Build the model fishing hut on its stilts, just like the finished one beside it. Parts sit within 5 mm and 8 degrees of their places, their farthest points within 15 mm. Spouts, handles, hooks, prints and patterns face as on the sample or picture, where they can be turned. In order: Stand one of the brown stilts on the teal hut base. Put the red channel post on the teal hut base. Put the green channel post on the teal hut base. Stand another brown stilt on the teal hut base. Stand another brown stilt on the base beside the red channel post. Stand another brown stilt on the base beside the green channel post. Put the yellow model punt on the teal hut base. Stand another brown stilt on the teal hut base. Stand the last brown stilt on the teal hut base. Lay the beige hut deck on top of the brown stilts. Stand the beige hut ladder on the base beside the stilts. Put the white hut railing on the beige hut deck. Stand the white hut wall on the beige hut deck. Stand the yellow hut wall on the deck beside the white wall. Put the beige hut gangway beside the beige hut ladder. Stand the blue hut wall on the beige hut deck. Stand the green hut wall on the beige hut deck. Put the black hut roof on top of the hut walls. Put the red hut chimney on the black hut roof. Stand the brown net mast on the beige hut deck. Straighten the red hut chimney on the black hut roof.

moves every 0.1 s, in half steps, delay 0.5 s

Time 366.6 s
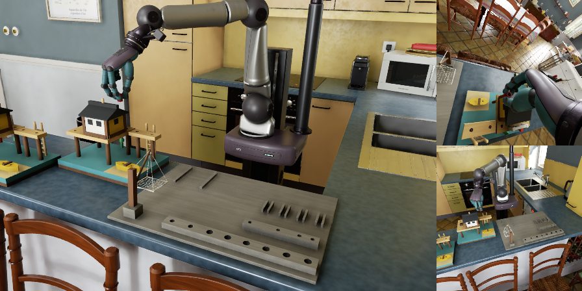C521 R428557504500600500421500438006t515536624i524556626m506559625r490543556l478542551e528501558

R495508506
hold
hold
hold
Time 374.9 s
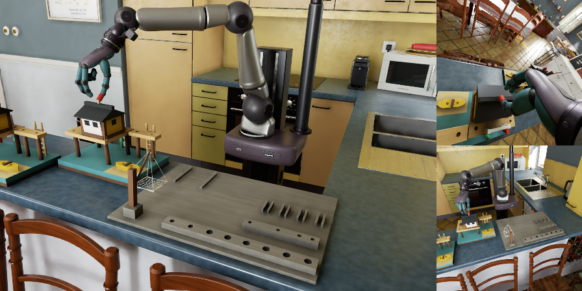C521 R411559512500600497418498442025t515527624i524567626m506567625r490540566l479539559e518504553

R501480498
R508470491499504502500
R516464480500510500500t501494500i500506500m500506500
R526458462500518500500t500482500i500518500m500518500
R533458450500522500500t500477500i500523500m500523500
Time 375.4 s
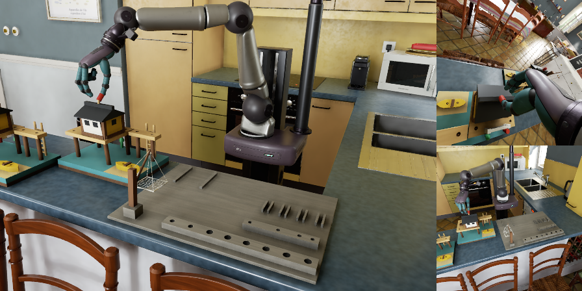C521 R411559512500600497418498442024t514527624i524566626m506567625r490540566l479539559e518504553

R538460441500526500500
R540464438500528500500
R540472438500528500500
R537480442500526500500
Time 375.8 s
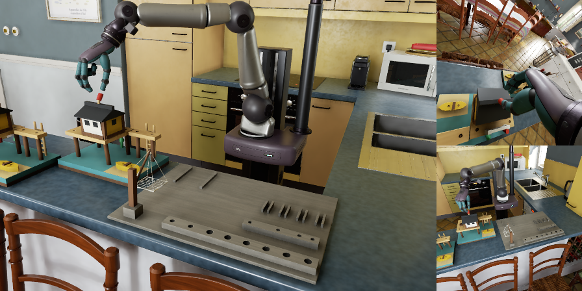C521 R413553509499600497416498446035t515522625i524572626m506572625r490540566l479539559e520504552

R529490454499520502500
R521500468500514500500
R514504483500508500500
R506506492
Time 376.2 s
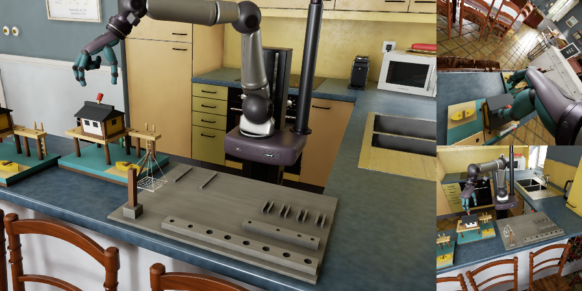C521 R419548499499600497409498458069t515505625i524589626m506589625r490540566l479539559e524504550

hold
hold
hold
hold
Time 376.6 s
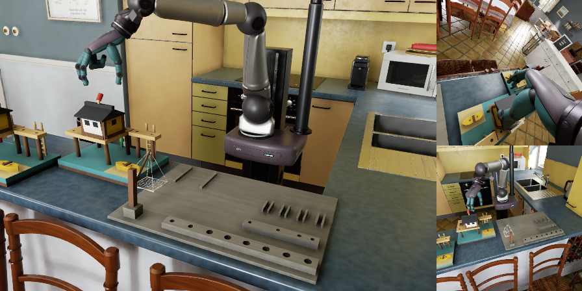C521 R424547491499600497405498469070t515504624i524589626m506589625r490540566l479539559e528505545

hold
Rt500499500m500499500
Rt500496500i498505500m500488498
Rt500490500i495511500m499466482
Rt501486499i494514498m500459463
Rt500488499i493511498m501468458
Rm501487471
Rt500497499
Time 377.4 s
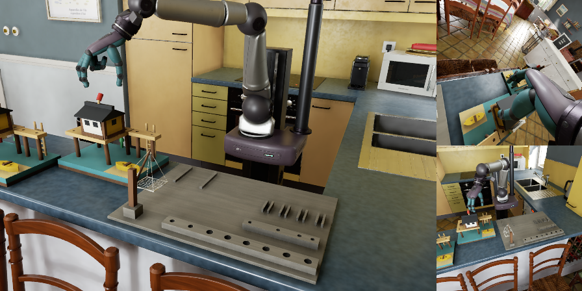C521 R424547491499600497405498470070t515504624i524589626m506589625r490540566l479539559e528505545

Rm500499494
Rm500500495
hold
hold
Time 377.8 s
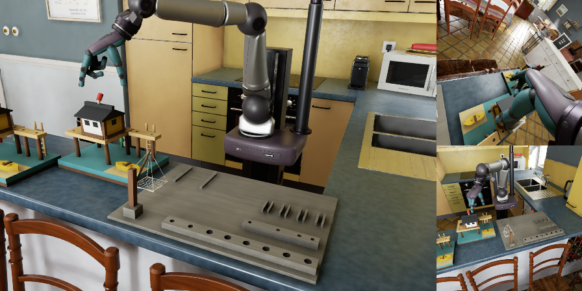C521 R424547491499600497405498470069t515490624i517603624m505547591r490540566l479539559e528505545

hold
hold
hold
hold
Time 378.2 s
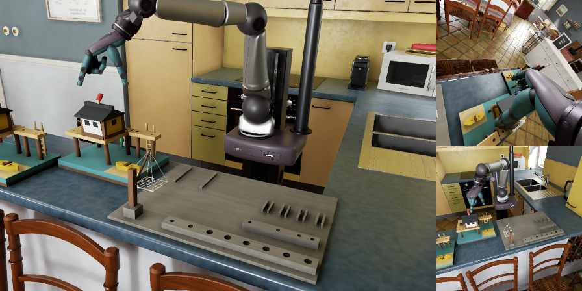C521 R424547491499600497405498470072t515488623i515606623m506543575r490540566l479539559e528505545

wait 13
R502498501t500502501i500497501
R505492497500502500500t500517502i500482502
R510486488500506500500
R518490471500514500500i500486500
R529500454498520499500t500508500i500489500
R541520433498528499500t500510499i500488500
R551532418498536499500t500511499i500488500e529530433
R558548403498542499500t500510500i500488500e533542416
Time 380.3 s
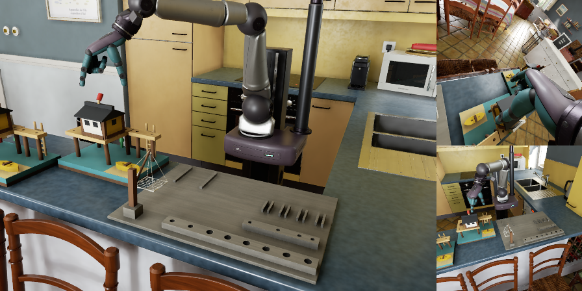C521 R424547490499600497405498470058t515496625i515595626m506544574r490540566l479539559e528505545

R566560394498546499500t500510500i500495500
R568572388498548499500t500509500i500495500
R571578387498548499500t500500499i500497500
R566582394497546500500t501503499i501490498m500500498r500500499l500501499
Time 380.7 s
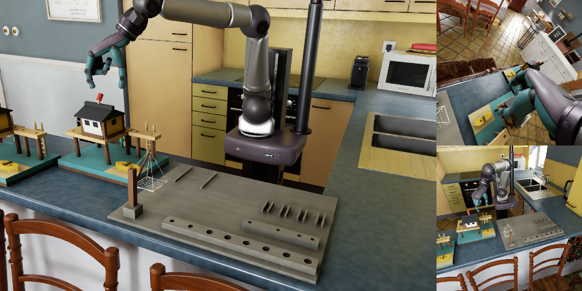C521 R430548480499600497401498485033t515512624i515577625m506544574r490540566l479539559e531508537

R561582403496542499500t500499500i500499500m500500501r500500501l501500500
R550576420497536500500t500506500i500496499m500500499r500500499
R539568436498530499500t500502501i499503501m500500501r500500501l500500501
R525556456498522499500t500502500i500498500
